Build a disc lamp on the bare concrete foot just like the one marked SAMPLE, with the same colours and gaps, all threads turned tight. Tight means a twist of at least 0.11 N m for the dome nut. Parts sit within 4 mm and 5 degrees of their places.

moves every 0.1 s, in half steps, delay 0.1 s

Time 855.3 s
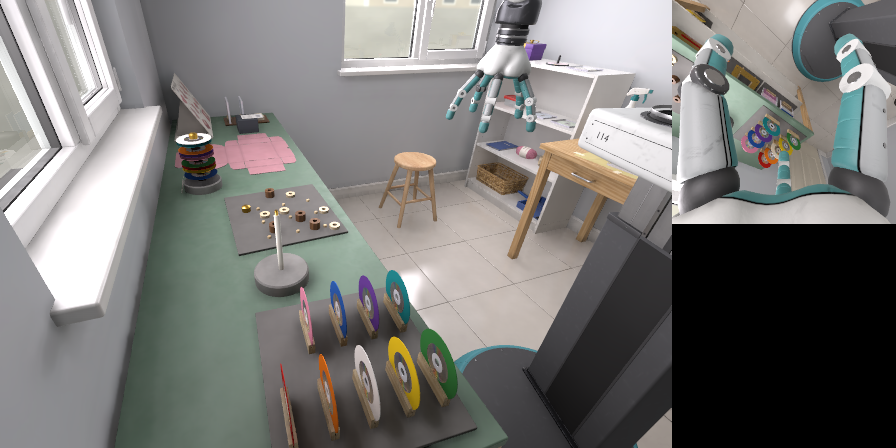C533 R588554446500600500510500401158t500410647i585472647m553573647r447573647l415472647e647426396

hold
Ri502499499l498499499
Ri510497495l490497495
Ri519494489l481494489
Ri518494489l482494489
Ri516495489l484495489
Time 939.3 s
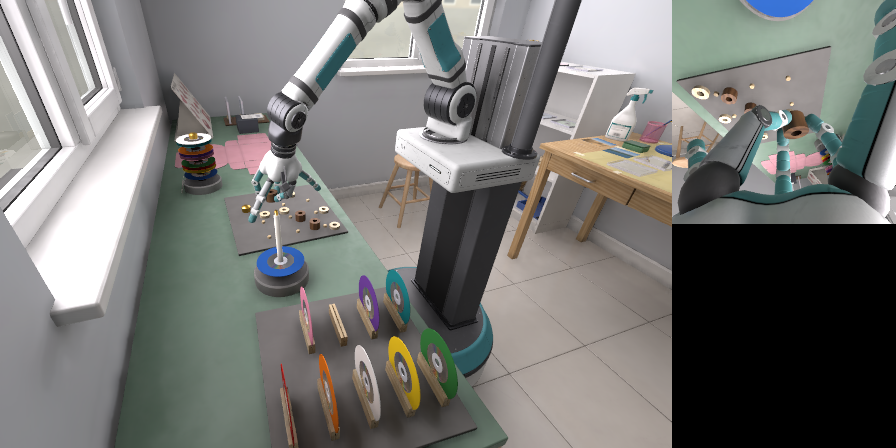C533 R460611450481597518426474562034t500502641i610464630m522529647r478527648l386463628e539486480

R515432463498462498500
R515440463498464498500
R515452463498464500500
R515468463498462500500
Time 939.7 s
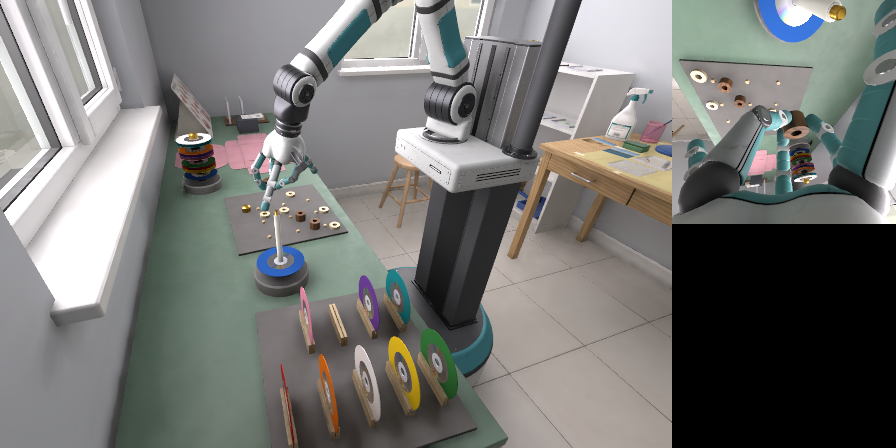C533 R463597441478597510412476540034t500502641i610464630m522529647r478527648l386463628e547481482

R515484465498462502500
R517496462498462502500
R517500462498462502500
R515500465498462504500
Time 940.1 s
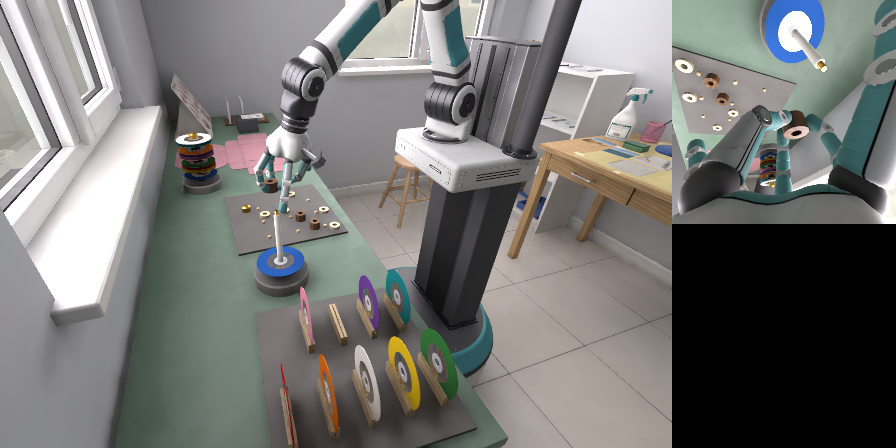C533 R466595432475597503404475513034t500502641i610464630m522529647r478527648l386463628e551479482

R515500465499462506500
R515500467501464506500
R513500469500468504500
R512500473500474504500
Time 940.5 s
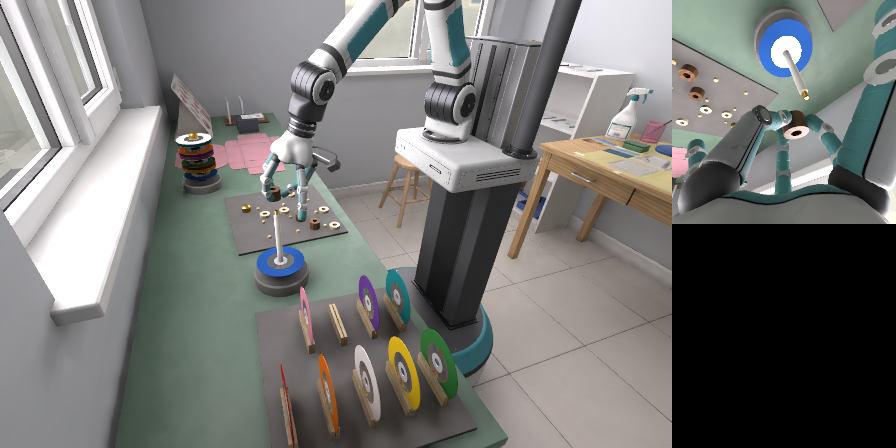C533 R469595424471596495405471486034t500502641i610464630m522529647r478527648l386463628e553479482

R510500479498478504500
R509500485498484502500
R505498491500488502500
R504498496
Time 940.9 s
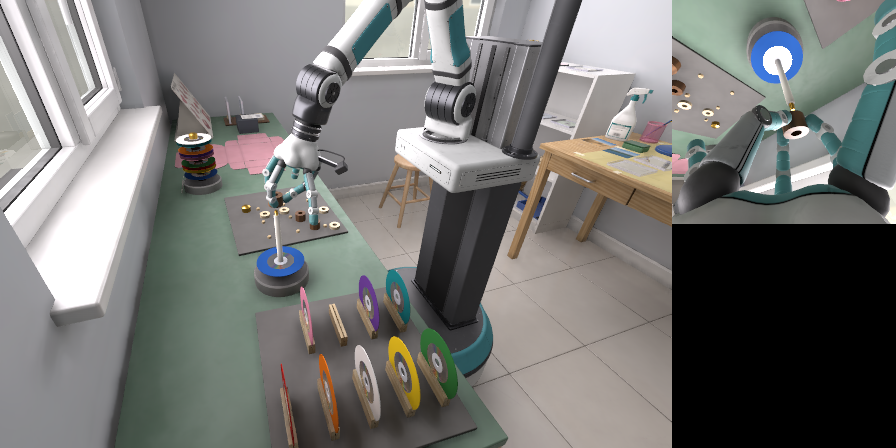C533 R471595419470595491409469473034t500502641i610464630m522529647r478527648l386463628e553479481

R502498500
hold
hold
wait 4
R500512502502498500500
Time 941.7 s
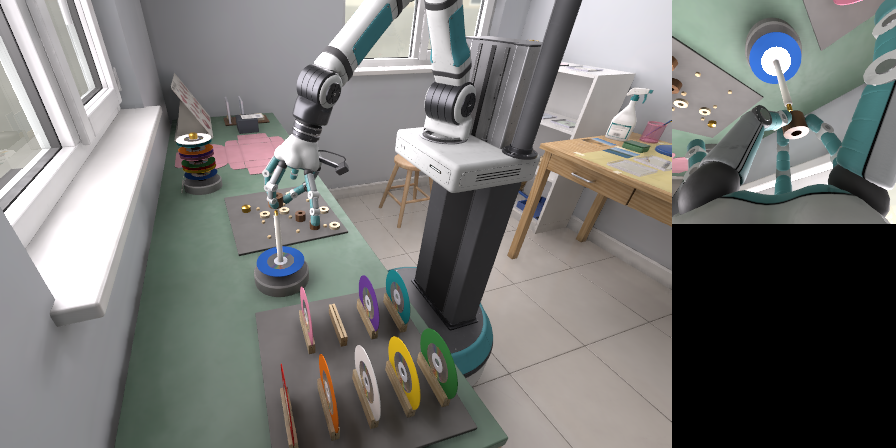C533 R471595418470595491409469471034t500502641i610464630m522529647r478527648l386463628e554479480

R500528502
R500534502502500498500
R500534504
R500548502498500504500
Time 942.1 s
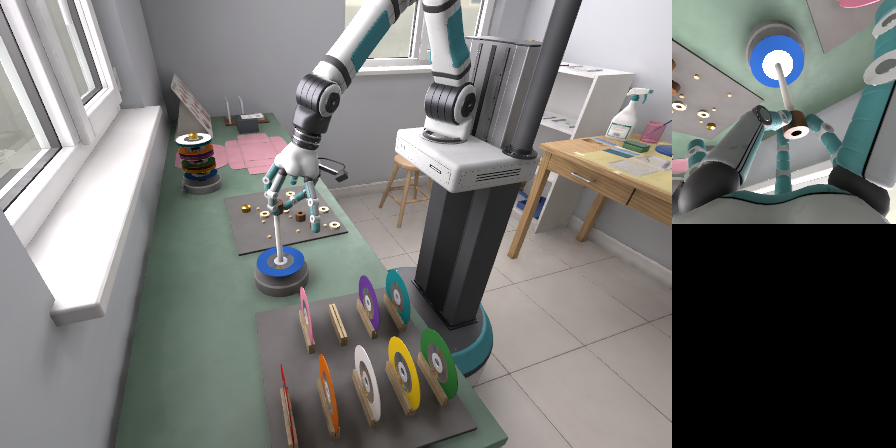C533 R471601418471595492409470470034t500502641i610464630m522529647r478527648l386463628e551480478

R502568502497500506500
R502582502497500506500
R502590504498500504500
R502594502
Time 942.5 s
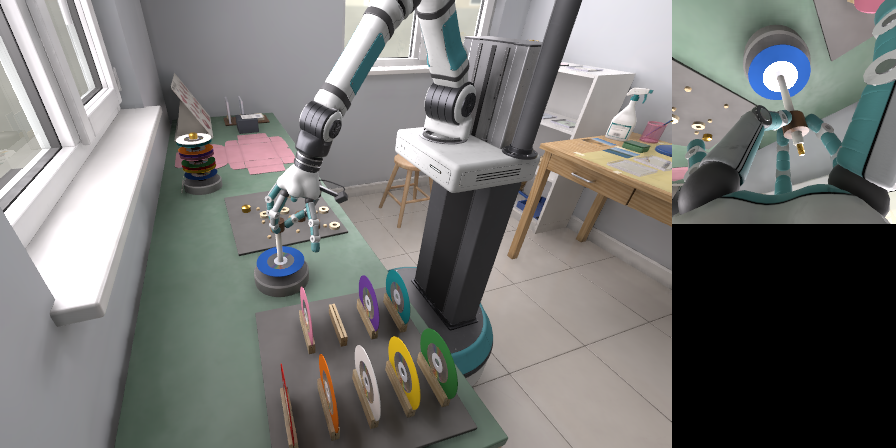C533 R470614418468594491410467471033t500502641i610464630m522529647r478527648l386463628e546485473

R502588502
R502566502
R502542502
R502518502
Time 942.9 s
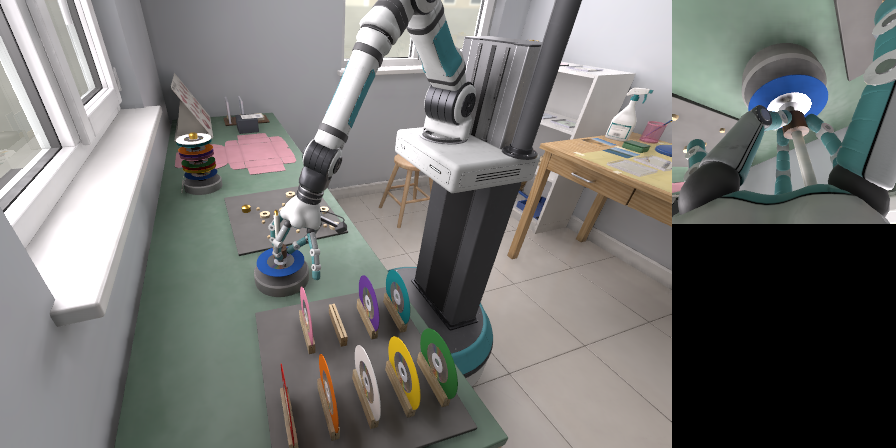C533 R471633418468594491410466471033t500502641i610464630m522530647r478527648l386463628e538493466

hold
R500498502
hold
hold
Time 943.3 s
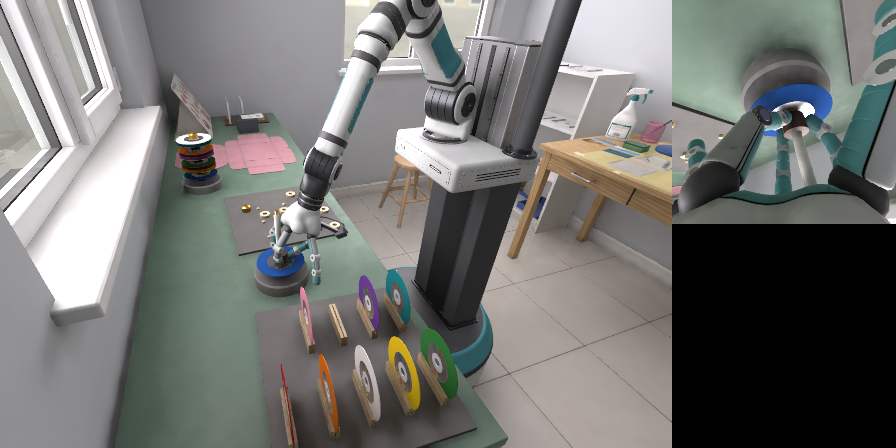C533 R471636418467594491411466471034t500502641i610464630m522530647r478527648l386463628e537494465

hold
Rt500500498m502503500r498503500
Rr498502499
Rr499503499
